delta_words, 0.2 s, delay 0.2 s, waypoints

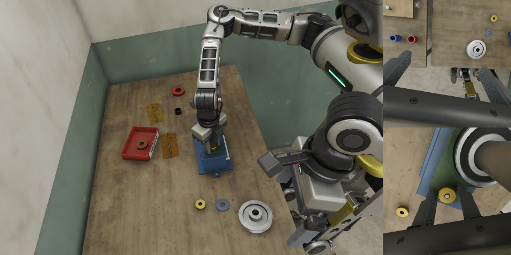R -35 759 648, -1 100 3, 72 -2 69, 35. L 102 481 258, -28 96 1, 5 0 100, 110. Base. Camera 1648, -10 71 70, 99 14 0

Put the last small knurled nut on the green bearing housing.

R up 53 tipaway 0 L right 0 tipaway 0 B500500500
